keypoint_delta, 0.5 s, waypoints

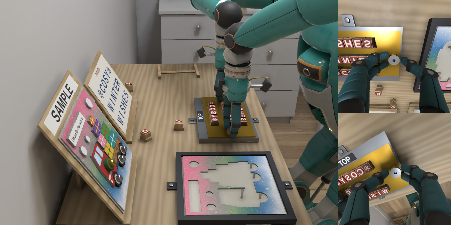R 153 520 1041, -1 100 0, 39 0 92, 26, tips 0 -22 145, 12 21 147, -12 21 146. L 155 521 850, -1 100 1, -4 1 -100, 26, tips 0 22 145, 12 -21 147, -12 -21 146. Base. Camera 1408, 0 49 87, 100 1 0

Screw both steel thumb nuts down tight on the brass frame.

R499500500509501520492500479t500509498i500491498m500492499 L499501500502500522500500478t500490497i500509498m500506499 B500500500
